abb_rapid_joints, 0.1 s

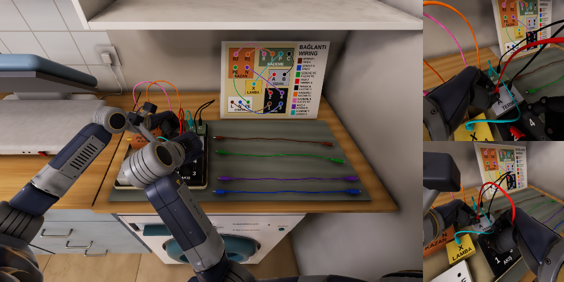R joints -70 40 22 91 -59 -95 86, 479 94 1011, 44 30 -85, 64 -77 6, 12, tips 15 28 124, 15 66 125, 6 44 74, -10 40 66, -21 39 59. L joints 49 58 -73 87 75 -54 27, 569 103 975, -9 -61 -79, -98 17 -2, 0, tips 17 -38 123, 16 -59 125, 6 -45 63, -10 -43 56, -22 -42 51. Torso joints 595. Base. Head 0 48. Camera 111 2 1455, 67 0 -75, 0 -100 0
T_ROB_R: MoveAbsJ [-70.4,40.4,22.0,90.5,-59.2,-94.6,86.3], vmax, fine, tool0;
T_ROB_R: g_MoveTo 12.0;
T_ROB_R: Set_thumb [15.0,27.6,124.1];
T_ROB_R: Set_index [15.4,65.5,125.2];
T_ROB_R: Set_middle [6.1,43.7,74.1];
T_ROB_R: Set_ring [-10.0,40.4,66.0];
T_ROB_R: Set_little [-21.2,39.1,59.2];
T_ROB_L: MoveAbsJ [49.2,58.1,-73.1,86.8,75.1,-53.8,27.2], vmax, fine, tool0;
T_ROB_L: g_MoveTo 0.0;
T_ROB_L: Set_thumb [17.1,-38.3,122.7];
T_ROB_L: Set_index [15.8,-58.6,125.0];
T_ROB_L: Set_middle [6.2,-44.6,63.0];
T_ROB_L: Set_ring [-9.9,-42.9,55.7];
T_ROB_L: Set_little [-21.8,-41.6,51.1];
Set_torso [595.3];
Set_base [0.0,0.0,0.0];
Set_head [0.0,48.1];

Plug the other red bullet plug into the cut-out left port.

T_ROB_R: MoveAbsJ [-70.3,41.5,21.6,91.2,-59.6,-95.8,84.9], vmax, fine, tool0;
T_ROB_R: g_MoveTo 12.2;
T_ROB_R: Set_thumb [15.0,27.4,124.0];
T_ROB_R: Set_index [15.4,66.1,125.3];
T_ROB_R: Set_middle [6.0,43.7,74.8];
T_ROB_R: Set_ring [-10.1,40.4,65.4];
T_ROB_R: Set_little [-20.9,39.1,59.3];
T_ROB_L: MoveAbsJ [49.3,56.9,-74.0,86.5,74.0,-53.3,26.7], vmax, fine, tool0;
T_ROB_L: Set_thumb [18.5,-63.8,110.3];
T_ROB_L: Set_index [21.2,-31.4,112.1];
T_ROB_L: Set_middle [6.2,-45.5,63.0];
T_ROB_L: Set_ring [-10.0,-43.2,55.4];
T_ROB_L: Set_little [-21.2,-40.8,51.4];
Set_base [-0.1,0.0,0.0];
